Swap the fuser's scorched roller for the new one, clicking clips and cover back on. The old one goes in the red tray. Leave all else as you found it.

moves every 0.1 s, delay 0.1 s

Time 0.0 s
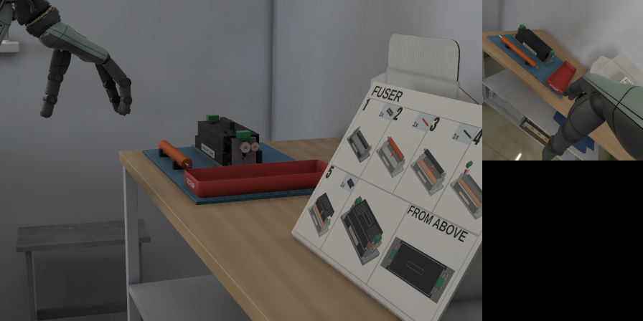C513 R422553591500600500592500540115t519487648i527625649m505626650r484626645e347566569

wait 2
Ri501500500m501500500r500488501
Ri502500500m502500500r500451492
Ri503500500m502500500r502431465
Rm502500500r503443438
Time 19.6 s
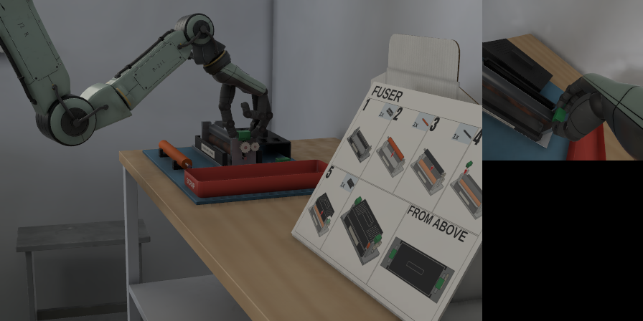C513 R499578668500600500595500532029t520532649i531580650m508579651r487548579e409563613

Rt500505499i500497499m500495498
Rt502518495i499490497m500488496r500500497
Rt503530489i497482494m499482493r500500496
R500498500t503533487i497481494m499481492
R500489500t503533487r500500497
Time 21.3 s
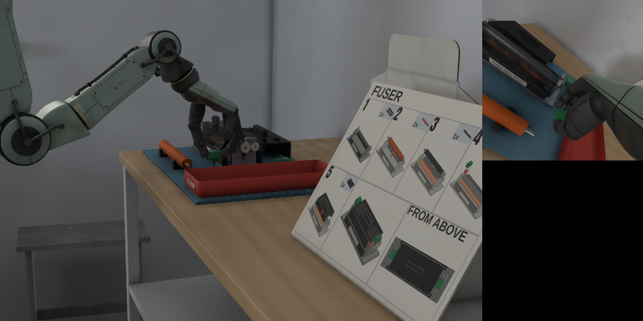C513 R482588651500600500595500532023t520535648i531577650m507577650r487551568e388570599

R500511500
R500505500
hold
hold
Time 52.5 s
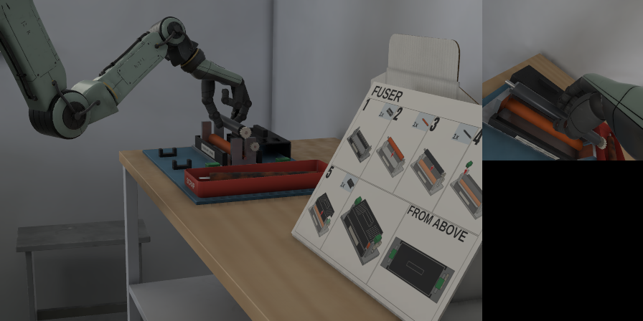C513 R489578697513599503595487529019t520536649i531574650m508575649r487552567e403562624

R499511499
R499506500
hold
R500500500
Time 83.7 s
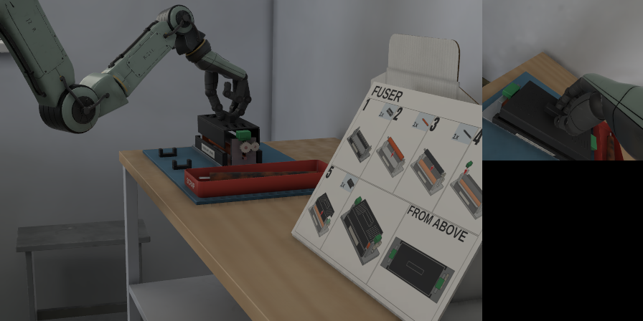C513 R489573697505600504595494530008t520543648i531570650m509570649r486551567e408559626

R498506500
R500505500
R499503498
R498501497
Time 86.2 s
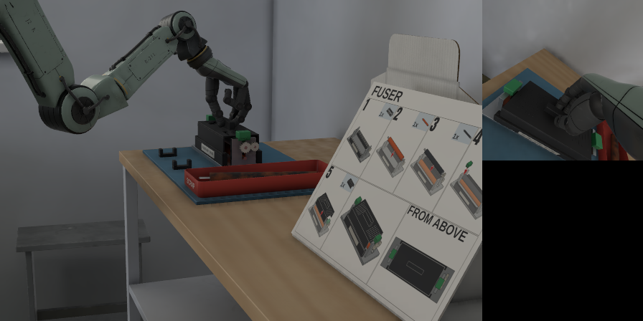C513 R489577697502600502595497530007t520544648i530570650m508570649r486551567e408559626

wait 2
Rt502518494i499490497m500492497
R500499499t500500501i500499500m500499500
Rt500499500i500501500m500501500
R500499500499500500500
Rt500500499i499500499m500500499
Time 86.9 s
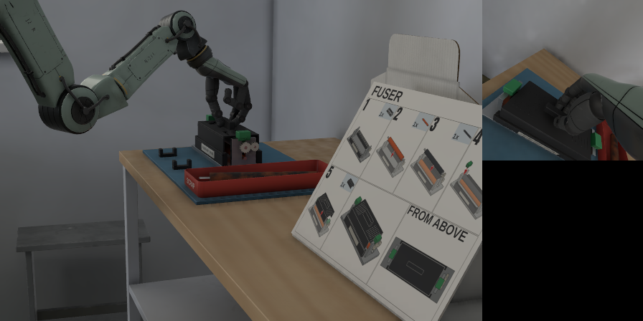C513 R489577697502600502595497530012t520541649i531572651m508572650r486551567e408559626

R500497500t500500499i499501499m500501499
R500487500t500496500i499505500m500505500r500500501
R499476499t500490500i500509500m500509500r500498506
R495465496501500499500t500488500i501510500m500510500r501497508
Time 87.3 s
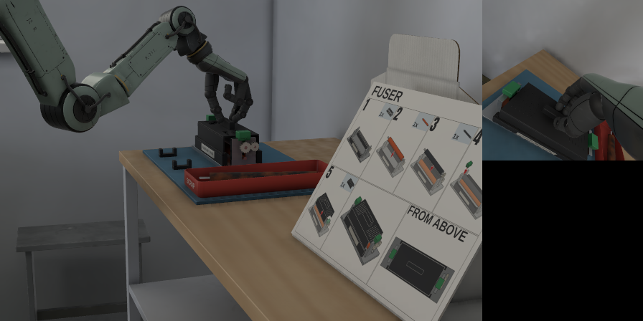C513 R489573697502600501595497530018t520539648i530576650m508576649r486551568e408559627

R490459491501500497500t500489500i501509500m500510500r501498508
R482464482502500494500t500490500i500509500m500510500r500499506
R474474475502500492500t500490500i500510500m500511500r500500504
R469484471502500491500t500489500i500510500m500511500
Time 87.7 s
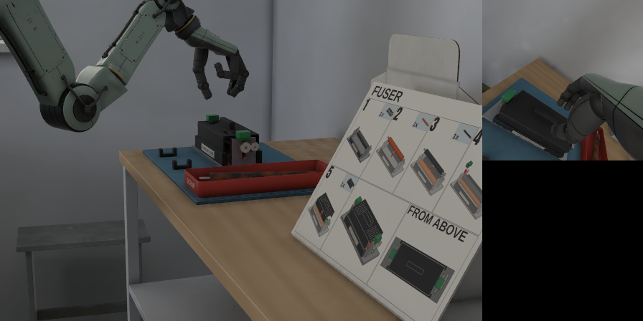C513 R482556690511599505595488530049t520523648i531590650m508592649r486548578e405560626

R467491470503499490500t500489500i500510500m500511500r500500501
R467494469503499490500i500507500m500506500
R469494470503499490500m500502500
R475495476502500492500
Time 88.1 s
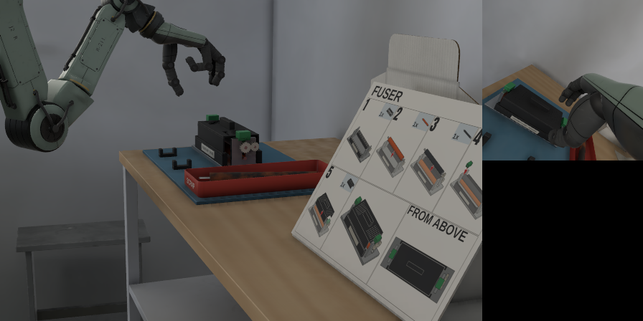C513 R469552678526596509591473530069t519513648i531600650m508601649r486548579e394566615

R482497483501500495500
R491500491
R498501497500500499500
R500501500
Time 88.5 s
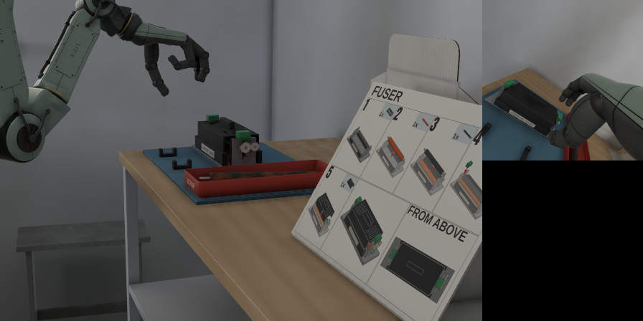C513 R463551672532594511589466530069t519512648i531600650m508601649r486548579e384570605

hold
hold
hold
hold
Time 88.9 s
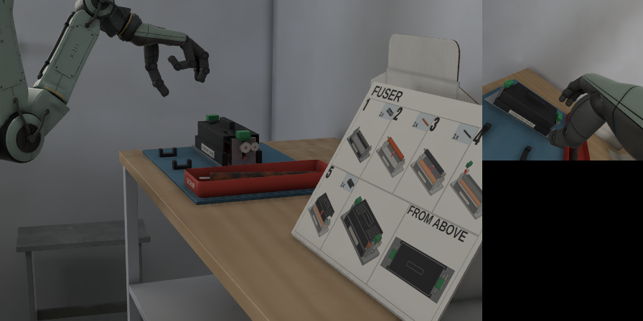C513 R463551672533594511589465530069t519512648i531600650m508601649r486548579e384570604

hold
hold
hold
hold
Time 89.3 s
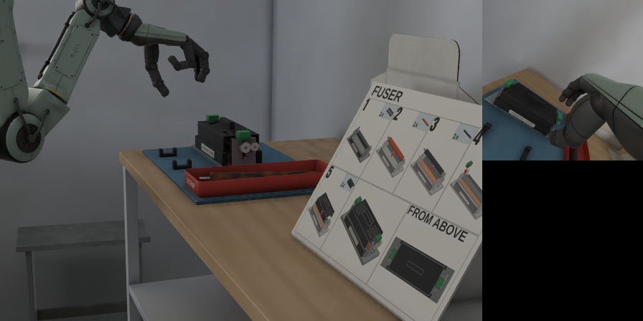C513 R463551672533594511589466530069t519512648i531600650m508601649r486548579e384570604

done
